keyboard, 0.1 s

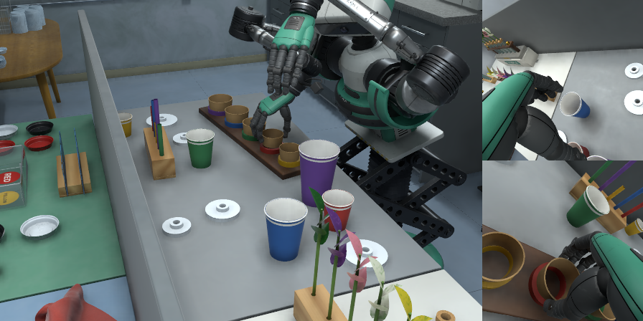R 88 653 1349, -1 100 3, -95 0 -31, 58, tips 15 9 125, 21 82 126, 4 83 125, -12 77 122, -28 79 109. L 90 383 1064, 0 100 -1, 44 1 90, 95, tips 15 9 124, 21 -102 125, 3 -101 125, -12 -103 122, -28 -101 104. Base. Camera 1495, 0 48 88, 100 0 0

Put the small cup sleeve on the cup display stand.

R> x4 L> x1
